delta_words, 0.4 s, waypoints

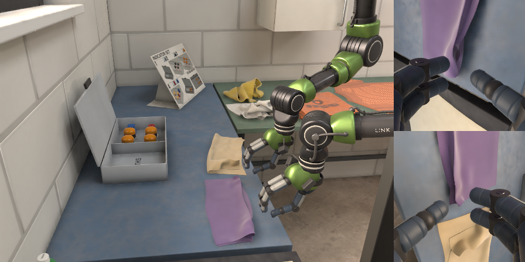R 169 528 908, -64 76 -5, -76 -64 -6, 21, tips 0 -19 146, 12 18 146, -12 18 147. L 182 527 693, -64 76 -4, 76 64 6, 20, tips 0 20 145, 12 -18 147, -12 -18 146. Base. Camera 594, 0 41 91, 100 1 0

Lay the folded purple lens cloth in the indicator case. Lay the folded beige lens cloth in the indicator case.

R left 7 up 12 away 13 tipnear 3 cw 5 tipright 3 open 27t500485500i500515500m500516500 L left 9 up 11 away 6 tipaway 3 ccw 5 tipright 2 open 27t500515500i500484500m500486500 B500500500
